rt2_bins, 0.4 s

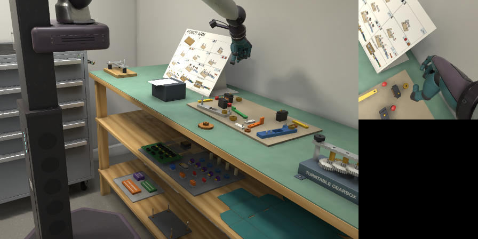R 687 -155 1020, 0 0 -100, 88 48 0, 29, tips 16 17 107, 16 77 107, 6 43 74, -10 40 66, -21 39 59. Base. Camera -315 -1199 1301, 53 77 -36, 83 -55 4

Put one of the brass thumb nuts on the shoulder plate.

0 135 119 64 129 129 131 179 128 128 128 128 128 128 128 128 128 128 128 128 128 128 128 128 128 128
